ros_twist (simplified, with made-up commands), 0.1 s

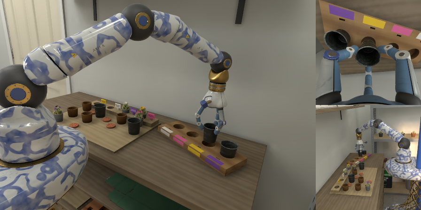R 562 -331 102, 0 -1 -100, 61 79 -1, 54, tips 0 -35 146, 29 17 146, -31 18 146. Base. Camera -167 -523 435, 81 49 -33, 53 -84 5

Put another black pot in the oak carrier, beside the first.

twist: {linear: {x: -0.008, y: 0.007, z: -0.057}, angular: {x: 0.00, y: 0.00, z: 0.00}}
gripper: {position: 0.040}
thumb: {thumb_x: 0.000, thumb_y: 0.000, thumb_z: 0.000}
index: {index_x: 0.000, index_y: 0.000, index_z: 0.000}
middle: {middle_x: 0.000, middle_y: 0.000, middle_z: 0.000}
cmd_vel: {linear: {x: 0.000, y: 0.000}, angular: {z: 0.00}}
